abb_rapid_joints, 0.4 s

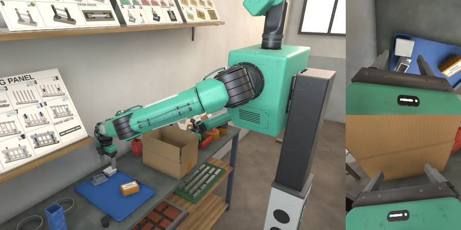R joints 30 34 -64 67 142 -57 63, 521 -96 865, -3 98 -22, 100 3 0, 110. L joints 62 30 -88 51 78 -67 -64, 707 327 867, -1 1 -100, -100 -6 1, 77. Torso joints 835. Base. Camera -259 976 1619, 58 -72 -39, -78 -63 1
T_ROB_R: MoveAbsJ [29.8,33.9,-64.2,67.3,142.2,-56.8,63.4], vmax, fine, tool0;
T_ROB_R: g_MoveTo 109.9;
T_ROB_L: MoveAbsJ [62.5,30.4,-87.6,50.9,77.6,-66.6,-64.0], vmax, fine, tool0;
T_ROB_L: g_MoveTo 76.6;
Set_torso [834.9];
Set_base [0.0,0.0,0.0];

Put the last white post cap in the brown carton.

T_ROB_R: MoveAbsJ [29.8,33.9,-64.2,67.4,142.2,-56.7,63.4], vmax, fine, tool0;
T_ROB_L: MoveAbsJ [60.6,27.0,-89.1,44.1,79.3,-62.9,-66.6], vmax, fine, tool0;
Set_base [0.0,0.1,0.0];
